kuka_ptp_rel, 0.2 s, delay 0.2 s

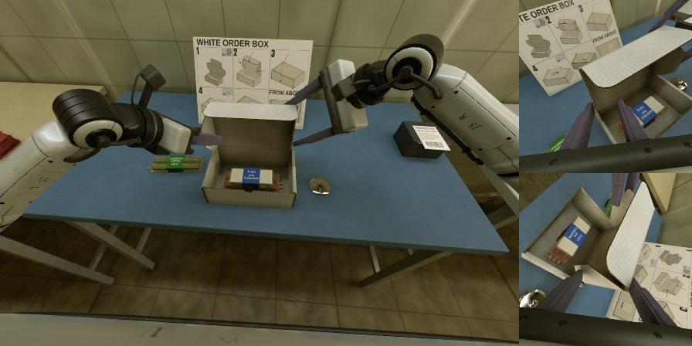R joints 63 37 -53 101 -107 71 -63, 566 -65 202, 39 54 -75, 76 26 59, 89. L joints 40 48 -37 127 -133 73 28, 527 150 185, 65 -35 -67, -48 -88 -1, 45. Torso joints 345. Base. Head 3 52. Camera 145 4 527, 62 3 -78, 5 -100 0

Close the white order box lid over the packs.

R: PTP_REL {A1 -2.21, A2 1.76, A3 -0.32, A4 4.93, A5 -4.21, A6 -2.92, A7 1.87}
R: GRIP(89.2)
L: PTP_REL {A1 -1.63, A2 2.41, A3 0.96, A4 -0.89, A5 6.03, A6 -4.72, A7 -7.46}
L: GRIP(44.4)
